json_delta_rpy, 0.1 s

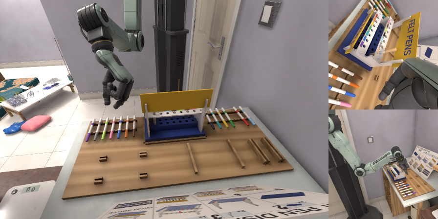R 391 446 180, 50 14 -85, -65 72 -26, 3, tips 19 40 148, 21 72 150, 7 53 89, -13 48 80. Base. Camera 453 913 489, -39 -68 -62, -86 51 -1

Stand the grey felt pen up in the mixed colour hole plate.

{"arm": {"position": {"x": 12.2, "y": -1.7, "z": -10.4}, "rotation": {"roll": -0.7, "pitch": 3.1, "yaw": 2.4}, "grip": 0.02}}
